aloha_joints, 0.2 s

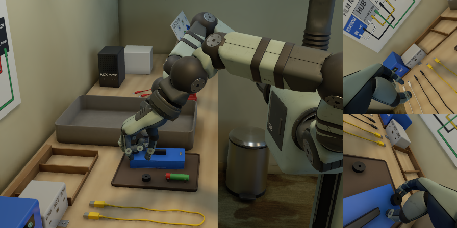R joints 129 25 54 110 44 5 -26, 522 -76 46, -2 -1 -100, 94 34 -2, 38, tips 13 14 105, 20 64 105, 6 65 105, -8 33 55. L joints 164 41 39 106 59 -19 -33, 499 268 221, 0 0 -100, -100 0 0, 11, tips 13 -23 104, 13 -56 105, 5 -37 62, -8 -34 56. Torso joints 555. Base. Camera 470 987 630, -5 -91 -40, -100 5 1
[2.854, 0.720, 0.679, 1.845, 1.032, -0.333, -0.567, 0.14, 0.013, -0.023, 0.104, 0.013, -0.056, 0.105, 0.005, -0.037, 0.062, -0.008, -0.034, 0.056, 2.251, 0.430, 0.934, 1.919, 0.773, 0.094, -0.454, 0.47, 0.013, 0.014, 0.105, 0.020, 0.064, 0.105, 0.006, 0.065, 0.105, -0.008, 0.033, 0.055, 0.555, 0.000, 0.000, 0.000]

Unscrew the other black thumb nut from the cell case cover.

[2.854, 0.720, 0.680, 1.845, 1.032, -0.333, -0.567, 0.14, 0.013, -0.023, 0.104, 0.012, -0.057, 0.106, 0.005, -0.037, 0.062, -0.008, -0.034, 0.056, 2.263, 0.216, 0.963, 1.868, 1.062, 0.106, 0.141, 0.44, 0.013, 0.016, 0.105, 0.020, 0.064, 0.105, 0.005, 0.065, 0.105, -0.008, 0.033, 0.056, 0.555, 0.000, 0.000, 0.000]
